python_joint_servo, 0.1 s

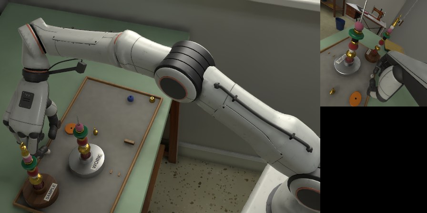R joints -2 60 50 5 101 -138, 712 143 29, -11 -1 -99, -19 98 1, 10, tips 24 44 155, 25 90 157, 9 62 105, -14 58 94, -30 55 85. Torso joints 464. Base. Camera 102 588 1144, 30 -51 -80, -86 -52 0
arm.servo_j([-0.027, 1.055, 0.876, 0.081, 1.766, -2.401])
arm.gripper.move(0.010)
arm.move_thumb(0.024, 0.044, 0.155)
arm.move_index(0.025, 0.090, 0.157)
arm.move_middle(0.009, 0.062, 0.105)
arm.move_ring(-0.014, 0.058, 0.094)
arm.move_little(-0.030, 0.055, 0.085)
torso.move(0.464)
base.move(0.000, 0.000, 0.000)

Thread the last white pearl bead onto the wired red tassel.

arm.servo_j([-0.033, 1.057, 0.884, 0.091, 1.750, -2.395])
arm.move_thumb(0.025, 0.044, 0.155)
arm.move_index(0.024, 0.089, 0.157)
arm.move_little(-0.030, 0.055, 0.084)
